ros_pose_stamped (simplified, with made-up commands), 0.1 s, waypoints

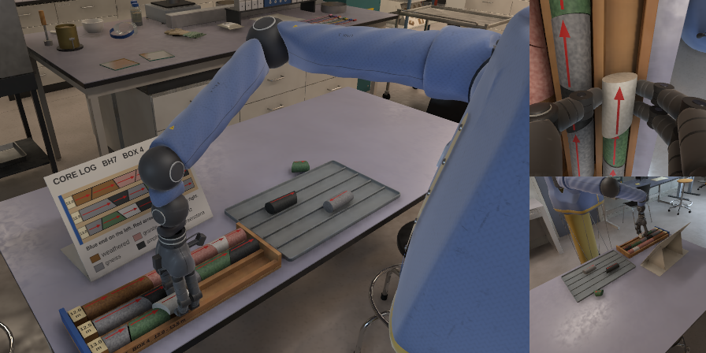R 668 70 57, 5 0 -100, -93 35 -5, 35, tips 0 -29 176, 15 29 178, -15 29 178. Base. Camera 102 650 857, 42 -75 -51, -87 -49 0
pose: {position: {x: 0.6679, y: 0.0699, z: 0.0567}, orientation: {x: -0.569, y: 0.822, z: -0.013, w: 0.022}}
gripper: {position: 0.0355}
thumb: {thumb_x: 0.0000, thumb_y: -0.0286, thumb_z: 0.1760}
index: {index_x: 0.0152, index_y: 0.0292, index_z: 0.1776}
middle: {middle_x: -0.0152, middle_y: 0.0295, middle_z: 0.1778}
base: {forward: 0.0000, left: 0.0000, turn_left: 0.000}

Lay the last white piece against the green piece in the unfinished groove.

pose: {position: {x: 0.6678, y: 0.0714, z: 0.0542}, orientation: {x: -0.569, y: 0.822, z: -0.012, w: 0.023}}
gripper: {position: 0.0213}
thumb: {thumb_x: 0.0000, thumb_y: -0.0007, thumb_z: 0.1641}
index: {index_x: 0.0152, index_y: 0.0053, index_z: 0.1696}
middle: {middle_x: -0.0152, middle_y: 0.0051, middle_z: 0.1694}
